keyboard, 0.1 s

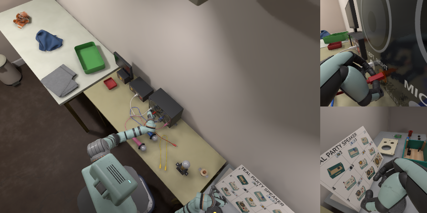R 418 1171 72, 42 69 60, 70 17 -69, 13, tips 14 21 90, 14 58 92, 5 36 63. L 28 1431 710, 41 75 52, 60 21 -78, 3, tips 14 -28 90, 15 -50 92, 5 -37 52. Base. Camera 1464, 5 88 48, 100 -6 0

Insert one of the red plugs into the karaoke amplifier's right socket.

L> r2 w1 z2 thumb 0 2 0 index 0 -1 0
